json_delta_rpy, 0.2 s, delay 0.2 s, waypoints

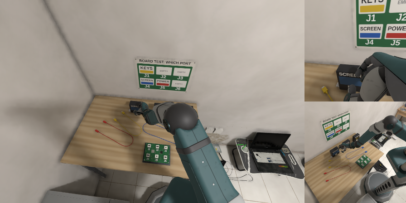R 352 637 151, -22 64 -73, 93 36 3, 14, tips 18 27 107, 17 67 108, 6 43 74. Base. Head 38 51. Camera 0 220 899, 50 39 -77, 61 -79 0

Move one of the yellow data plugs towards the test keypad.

{"arm": {"position": {"x": -0.1, "y": 0.5, "z": -36.9}, "rotation": {"roll": 0.0, "pitch": 0.0, "yaw": -0.1}, "thumb": {"thumb_x": -0.8, "thumb_y": -0.5, "thumb_z": -0.2}, "index": {"index_x": -0.1, "index_y": -0.7, "index_z": 0.0}, "middle": {"middle_x": 0.0, "middle_y": 0.4, "middle_z": 0.1}}, "base": {"forward": 0.1, "left": 0.0, "turn_left": 0.0}, "head": {"pan": -0.4, "tilt": 0.0}}
